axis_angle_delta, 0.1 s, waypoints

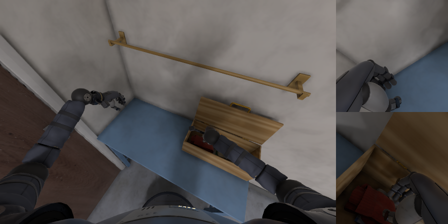R 487 -233 102, -4 2 -100, 89 -46 -5, 27, tips 15 26 124, 21 68 125, 4 68 125, -13 68 122, -28 71 109. L 604 273 278, 8 -14 -99, -88 45 -14, 24, tips 15 -27 124, 21 -66 125, 4 -66 126, -13 -66 122, -28 -69 109. Base. Head 0 52. Camera 125 0 837, 61 0 -79, 0 -100 0

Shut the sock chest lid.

right position: -0.1 -0.5 2.4; rotation: 0.59 0.81 -0.05 1.1; gripper: 2.7; thumb: 0.0 0.0 0.0; index: 0.0 0.0 0.0; middle: 0.0 0.0 0.0; ring: 0.0 0.0 0.0; little: 0.0 0.0 0.0
left position: 0.0 0.0 0.0; gripper: 2.4; thumb: 0.0 0.1 0.1; index: 0.0 0.0 0.0; middle: 0.0 0.0 0.0; ring: 0.0 0.0 0.0; little: 0.0 0.0 0.0
base: 0.0 0.0 0.1
